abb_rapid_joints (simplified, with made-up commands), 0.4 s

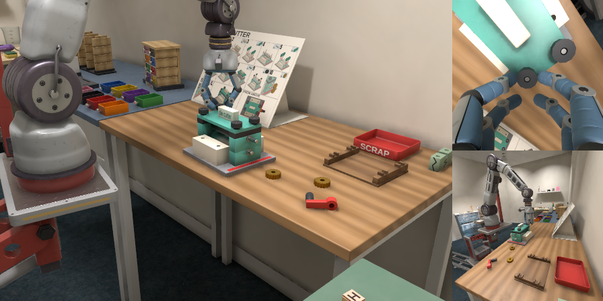R joints -9 20 118 0 42 -140, 748 73 944, 0 0 -100, -86 52 0, 25, tips 18 -20 147, 18 21 147, -18 16 147, -18 -17 146. Torso joints 383. Base. Camera 182 -938 1279, 46 80 -38, 87 -50 0
MoveAbsJ [-9.0,19.7,118.3,0.1,42.1,-139.8], v10, fine, tool0;
g_MoveTo 25.4;
Set_thumb [18.0,-20.4,147.3];
Set_index [18.4,21.0,146.6];
Set_middle [-18.4,15.8,146.6];
Set_ring [-18.4,-16.7,146.4];
Set_torso [382.8];
Set_base [0.0,0.0,0.0];

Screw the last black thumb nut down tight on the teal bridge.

MoveAbsJ [-7.9,20.4,117.3,0.1,42.4,-107.9], v30, fine, tool0;
g_MoveTo 5.8;
Set_thumb [19.0,13.2,129.8];
Set_index [18.4,-21.8,122.1];
Set_middle [-18.4,-21.9,123.1];
Set_ring [-18.4,20.2,123.8];
